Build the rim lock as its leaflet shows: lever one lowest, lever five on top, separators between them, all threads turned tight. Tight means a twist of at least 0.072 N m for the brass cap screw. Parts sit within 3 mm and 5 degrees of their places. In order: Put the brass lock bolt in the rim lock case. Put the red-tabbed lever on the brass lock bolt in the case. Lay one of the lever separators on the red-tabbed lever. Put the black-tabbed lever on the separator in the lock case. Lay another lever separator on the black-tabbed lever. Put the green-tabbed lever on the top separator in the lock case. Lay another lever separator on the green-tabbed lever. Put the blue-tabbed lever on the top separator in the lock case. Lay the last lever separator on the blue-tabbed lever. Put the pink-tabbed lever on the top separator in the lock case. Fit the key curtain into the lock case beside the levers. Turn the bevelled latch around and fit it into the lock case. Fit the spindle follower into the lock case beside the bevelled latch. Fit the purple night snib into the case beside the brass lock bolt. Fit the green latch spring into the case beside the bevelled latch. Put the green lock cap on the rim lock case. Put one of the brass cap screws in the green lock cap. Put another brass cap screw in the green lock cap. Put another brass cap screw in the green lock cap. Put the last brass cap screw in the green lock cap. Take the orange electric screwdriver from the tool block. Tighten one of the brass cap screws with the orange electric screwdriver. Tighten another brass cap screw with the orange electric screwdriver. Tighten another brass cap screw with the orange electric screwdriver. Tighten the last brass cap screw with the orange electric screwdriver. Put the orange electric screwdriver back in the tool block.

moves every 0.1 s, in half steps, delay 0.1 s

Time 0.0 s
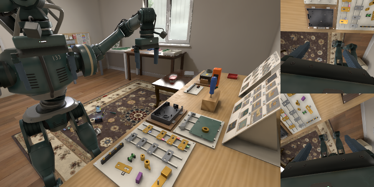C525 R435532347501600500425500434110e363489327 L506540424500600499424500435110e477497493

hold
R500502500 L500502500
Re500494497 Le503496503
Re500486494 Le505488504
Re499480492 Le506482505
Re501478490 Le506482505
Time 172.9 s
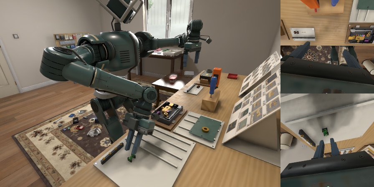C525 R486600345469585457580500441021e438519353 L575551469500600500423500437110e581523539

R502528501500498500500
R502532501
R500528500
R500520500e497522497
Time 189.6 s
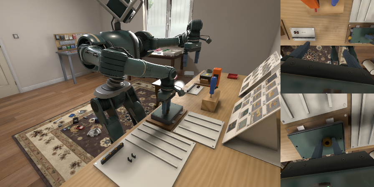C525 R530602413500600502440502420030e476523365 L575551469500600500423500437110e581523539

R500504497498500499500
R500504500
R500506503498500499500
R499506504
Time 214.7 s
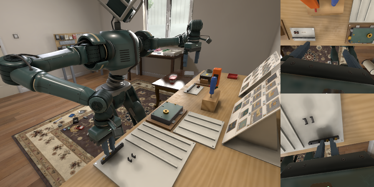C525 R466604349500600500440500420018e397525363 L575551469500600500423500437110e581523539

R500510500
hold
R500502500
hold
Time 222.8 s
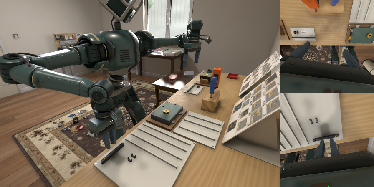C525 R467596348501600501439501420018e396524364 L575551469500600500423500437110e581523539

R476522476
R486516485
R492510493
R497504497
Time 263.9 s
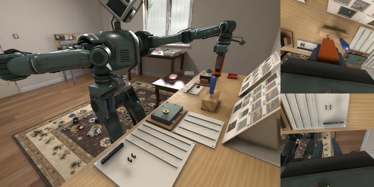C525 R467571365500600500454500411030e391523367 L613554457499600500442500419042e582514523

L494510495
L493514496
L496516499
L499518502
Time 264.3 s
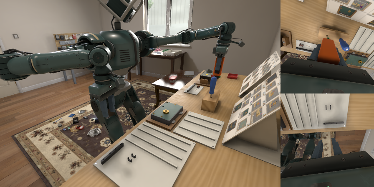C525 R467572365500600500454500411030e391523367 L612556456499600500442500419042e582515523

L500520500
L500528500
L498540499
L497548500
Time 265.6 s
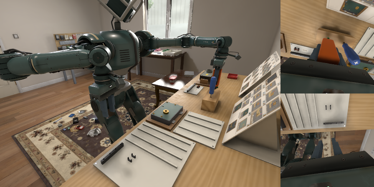C525 R467571365500600500454500411030e391523367 L612573456499600501442500418042e583522525

hold
hold
hold
L502492501
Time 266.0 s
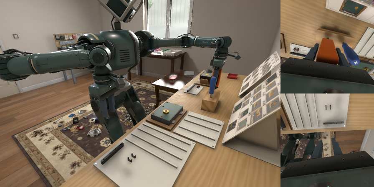C525 R466572365500600500454500411030e391523367 L612573456500600500442500419056e583522525

L502478501
L500460500
L500448500
L500440500
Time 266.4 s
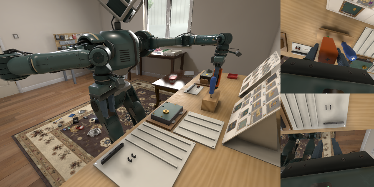C525 R467571365500600500454500411030e391523367 L612567456500600500442500418056e583521525

L500434500
L489436504
L470442511
L446456519
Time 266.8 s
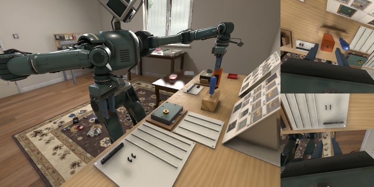C525 R467572365500600500454500411030e391523367 L611554457500600500442500419056e582516524

L429476526
L420490531500500503500
L416494533e492496549
L421496530
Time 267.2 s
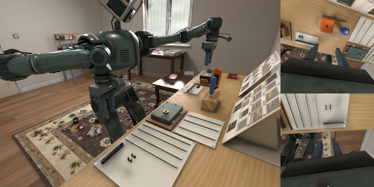C525 R467571365500600500454500411030e391523367 L596549463500600500442500419056e581514533

L429496526
L443496522
L460496516
L474498509
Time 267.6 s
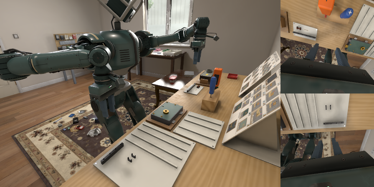C525 R467571365500600500454500411030e391523367 L582548468500600500442500419056e580513540

L486500504
hold
hold
L500500500
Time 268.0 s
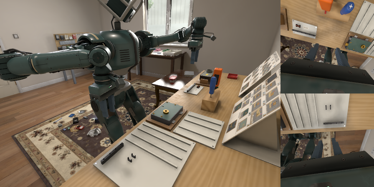C525 R467571365500600500454500411030e391523367 L580548469500600500442500418056e580514541

hold
hold
hold
hold
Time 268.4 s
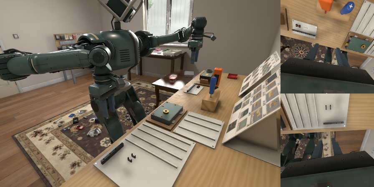C525 R467571365500600500454500411030e391523367 L580548469499600500442500418056e580514541

hold
hold
hold
hold
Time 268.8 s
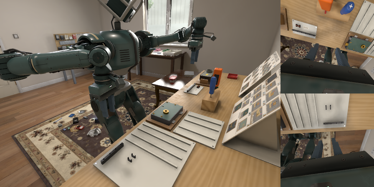C525 R467571365500600500454500411030e391523367 L580548469499600500442500418056e580514541

done
